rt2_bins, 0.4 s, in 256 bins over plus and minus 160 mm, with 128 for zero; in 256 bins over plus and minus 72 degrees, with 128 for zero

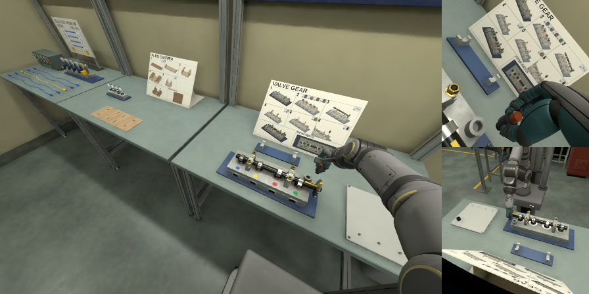R 506 57 125, 0 0 -100, 99 16 0, 13, tips 13 25 104, 20 51 106, 4 51 105. Base. Camera 10 199 596, 62 34 -71, 49 -87 0

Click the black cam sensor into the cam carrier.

0 124 134 121 128 128 128 255 127 122 131 129 131 129 128 131 130 128 128 128
